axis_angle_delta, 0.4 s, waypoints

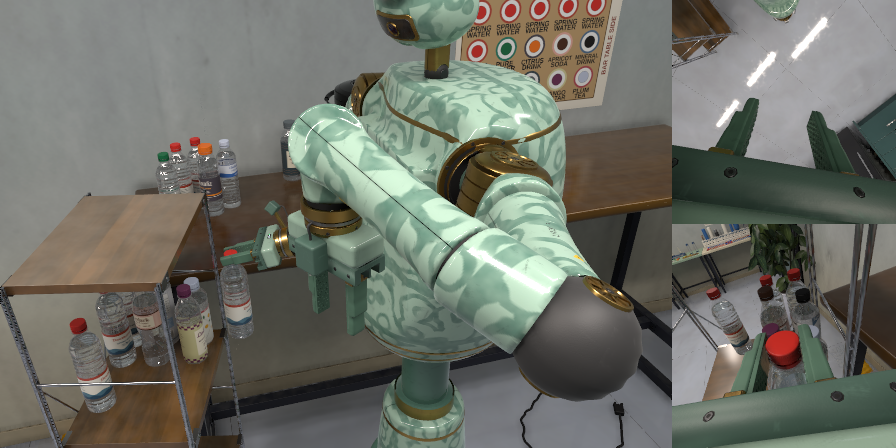R 361 -299 1185, 93 -27 -25, -28 -96 1, 29. L 252 288 1429, -1 1 -100, -47 88 1, 50. Base. Camera 379 815 1839, -21 -86 -47, -97 25 -3

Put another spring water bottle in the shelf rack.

right position: 4.8 8.8 -3.4; rotation: 0.03 -0.02 -1.00 7.5; gripper: 2.0
left position: 0.0 0.1 0.0; rotation: -0.99 -0.12 -0.02 0.1
base: 0.0 0.0 0.0
